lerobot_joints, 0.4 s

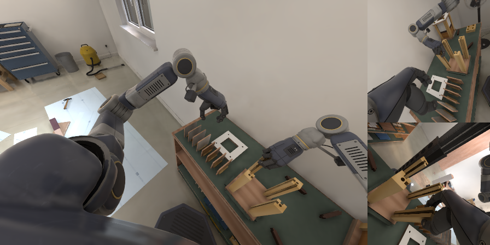R joints 49 71 -80 75 109 -103 -128, 448 -199 242, 16 29 -94, -87 48 0, 24, tips 15 26 124, 24 66 125, 6 66 125, -10 38 59, -22 41 51. L joints 37 76 -59 100 88 -86 -13, 453 68 388, 0 1 -100, -33 94 0, 44, tips 15 -17 124, 23 -76 126, 6 -76 125, -10 -40 66, -21 -39 59. Torso joints 675. Base. Camera 105 31 753, 59 27 -76, 41 -91 0
{"right_j1.pos": 49.0, "right_j2.pos": 70.8, "right_j3.pos": -79.6, "right_j4.pos": 74.7, "right_j5.pos": 109.4, "right_j6.pos": -102.7, "right_j7.pos": -128.0, "right_grip.pos": 25, "right_thumb_x.pos": 15.5, "right_thumb_y.pos": 26.2, "right_thumb_z.pos": 124.2, "right_index_x.pos": 23.5, "right_index_y.pos": 65.8, "right_index_z.pos": 125.3, "right_middle_x.pos": 5.7, "right_middle_y.pos": 65.6, "right_middle_z.pos": 125.0, "right_ring_x.pos": -9.8, "right_ring_y.pos": 37.7, "right_ring_z.pos": 58.8, "right_little_x.pos": -21.7, "right_little_y.pos": 41.4, "right_little_z.pos": 51.3, "left_j1.pos": 37.3, "left_j2.pos": 76.1, "left_j3.pos": -59.0, "left_j4.pos": 99.6, "left_j5.pos": 88.5, "left_j6.pos": -86.3, "left_j7.pos": -13.2, "left_grip.pos": 46, "left_thumb_x.pos": 15.2, "left_thumb_y.pos": -17.5, "left_thumb_z.pos": 124.2, "left_index_x.pos": 23.3, "left_index_y.pos": -76.4, "left_index_z.pos": 125.9, "left_middle_x.pos": 6.3, "left_middle_y.pos": -76.1, "left_middle_z.pos": 125.4, "left_ring_x.pos": -9.7, "left_ring_y.pos": -39.8, "left_ring_z.pos": 65.7, "left_little_x.pos": -21.4, "left_little_y.pos": -39.2, "left_little_z.pos": 59.1, "t1.pos": 675.5, "forward.pos": 0.0, "left.pos": 0.0, "turn_left.pos": 0.0}

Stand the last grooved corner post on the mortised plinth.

{"right_j1.pos": 48.7, "right_j2.pos": 70.3, "right_j3.pos": -79.8, "right_j4.pos": 74.4, "right_j5.pos": 108.9, "right_j6.pos": -102.3, "right_j7.pos": -128.4, "right_grip.pos": 10, "right_thumb_x.pos": 17.9, "right_thumb_y.pos": 51.3, "right_thumb_z.pos": 116.0, "right_index_x.pos": 21.9, "right_index_y.pos": 53.3, "right_index_z.pos": 121.4, "right_middle_x.pos": 5.8, "right_middle_y.pos": 54.2, "right_middle_z.pos": 120.7, "right_ring_x.pos": -9.9, "right_ring_y.pos": 37.7, "right_ring_z.pos": 59.0, "right_little_x.pos": -21.3, "right_little_y.pos": 41.2, "right_little_z.pos": 51.6, "left_j1.pos": 37.3, "left_j2.pos": 76.1, "left_j3.pos": -59.1, "left_j4.pos": 99.6, "left_j5.pos": 88.5, "left_j6.pos": -86.3, "left_j7.pos": -13.2, "left_grip.pos": 46, "left_thumb_x.pos": 14.5, "left_thumb_y.pos": -17.3, "left_thumb_z.pos": 124.3, "left_index_x.pos": 23.3, "left_index_y.pos": -76.5, "left_index_z.pos": 125.9, "left_middle_x.pos": 6.2, "left_middle_y.pos": -75.5, "left_middle_z.pos": 125.3, "left_ring_x.pos": -9.7, "left_ring_y.pos": -39.8, "left_ring_z.pos": 65.2, "left_little_x.pos": -21.4, "left_little_y.pos": -39.2, "left_little_z.pos": 58.4, "t1.pos": 675.5, "forward.pos": 0.1, "left.pos": 0.1, "turn_left.pos": 0.0}
